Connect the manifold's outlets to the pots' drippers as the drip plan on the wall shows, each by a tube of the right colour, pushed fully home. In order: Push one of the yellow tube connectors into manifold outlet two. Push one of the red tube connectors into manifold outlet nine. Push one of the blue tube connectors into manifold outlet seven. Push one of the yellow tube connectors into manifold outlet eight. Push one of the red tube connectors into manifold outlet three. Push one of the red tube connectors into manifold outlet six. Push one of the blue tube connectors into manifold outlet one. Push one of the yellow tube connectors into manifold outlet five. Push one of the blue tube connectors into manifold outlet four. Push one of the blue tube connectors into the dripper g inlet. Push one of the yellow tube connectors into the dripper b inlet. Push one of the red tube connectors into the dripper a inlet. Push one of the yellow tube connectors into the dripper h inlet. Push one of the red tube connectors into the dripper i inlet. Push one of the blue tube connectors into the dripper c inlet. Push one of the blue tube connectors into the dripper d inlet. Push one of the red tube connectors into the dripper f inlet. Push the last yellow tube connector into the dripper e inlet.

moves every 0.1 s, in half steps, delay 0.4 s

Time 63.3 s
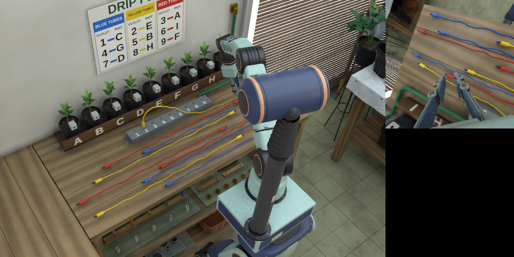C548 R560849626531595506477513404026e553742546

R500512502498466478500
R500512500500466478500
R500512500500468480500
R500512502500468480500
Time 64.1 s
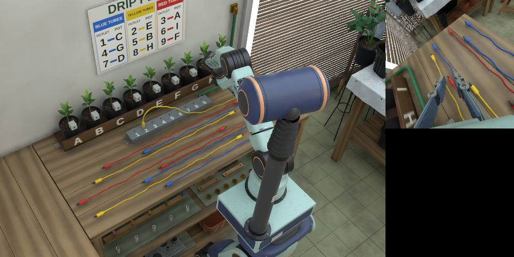C548 R560855626552582526530511405026e540743542

R500514500500474482500
R500514500499480488500
R498514500499488492500
R500510500
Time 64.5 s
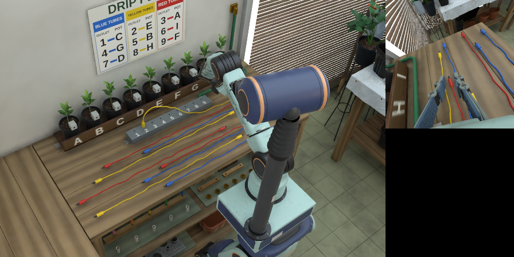C548 R560858627555574538553504416026e532744538

R500508500
R502502500500500500500
hold
hold
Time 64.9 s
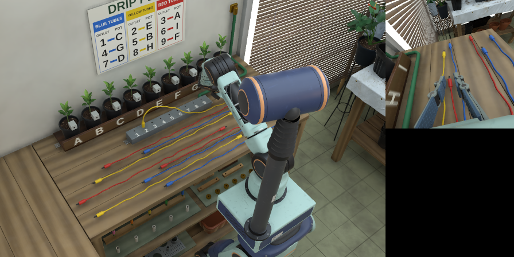C548 R560861627556571543562500421026e528746537

hold
hold
hold
hold
hold
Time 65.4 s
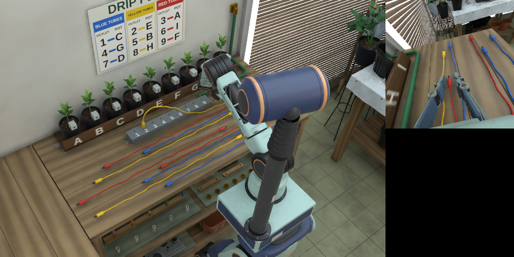C548 R560861627556570544562500421026e528747537

R496508502500502500494
R494518503500504502500
R492528505500506502500
R492534505500506500500
R494532503500504500500
R498524500
R500512502
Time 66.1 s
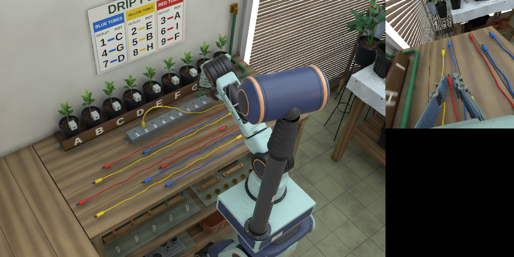C548 R559864627557571542559500420020e527750539

R500510500
hold
R500510500498500500490
R500510500498500500490
